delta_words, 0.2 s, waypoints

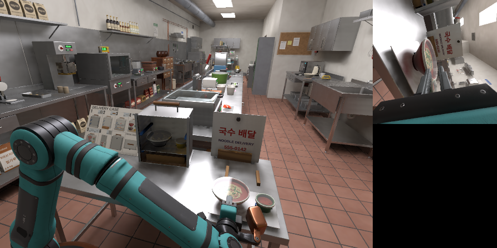R 161 522 547, 27 12 95, 4 -99 12, 19. Base. Camera 634, 0 36 93, 100 -1 0

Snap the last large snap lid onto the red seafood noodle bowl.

R up 5 tipright 1 close 19 B500500500
